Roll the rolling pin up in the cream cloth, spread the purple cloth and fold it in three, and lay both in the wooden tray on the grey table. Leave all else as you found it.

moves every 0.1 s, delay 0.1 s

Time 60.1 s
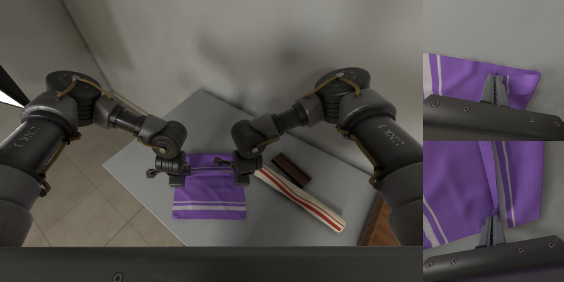C554 R527667325499598520499480598002e576568330 L471667324500598521499479598002e422569329 E500554

hold
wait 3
L501500501
hold
hold
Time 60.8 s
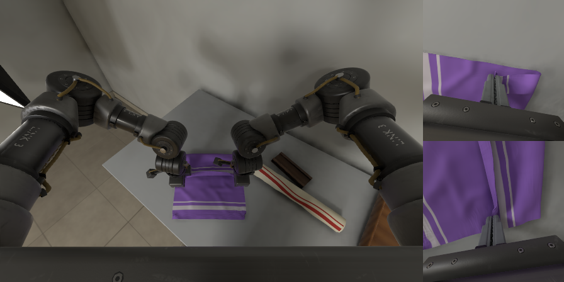C554 R527666325499598520499480598002e576568330 L472666324500598521499479598002e422569329 E500554

hold
R500500495500500500518 L500500494499500500518
R500500488498500500500 L500500488498500500500
R500498480495500500500 L500497481495500500500
R500494474492501500500 L500493474492500500500
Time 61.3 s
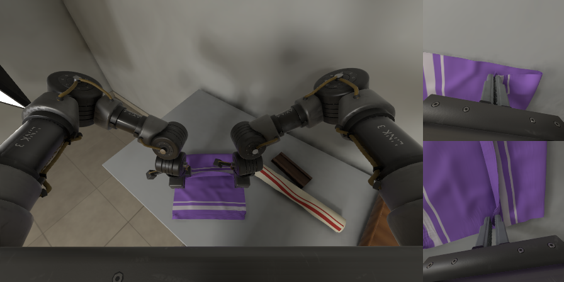C554 R527666323499598519498481598016e576568330 L472667322500598519499481598010e422569329 E500554

R500488466490500499500 L501488466490500500500
R500483461489500499506e496490503 L501484460489500500506
R500484455491500500500e491492502 L502485455491500500500e515492503
R501489451494500500500e484499501 L502489452493500500500e527487505
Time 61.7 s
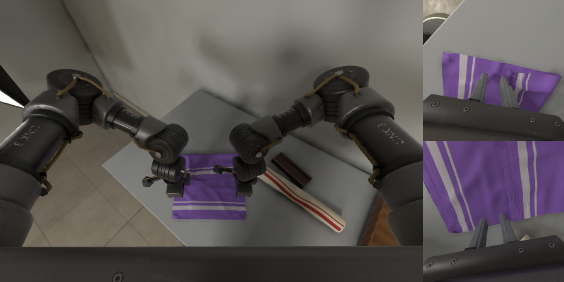C554 R527662309500600506499494600026e574566330 L472662309500600506499494600026e423568329 E500554

R501495448496500500500e468499501 L502494448e538493503
R501498452e458497500 L501498452
R500499469 L500500468
R499500488
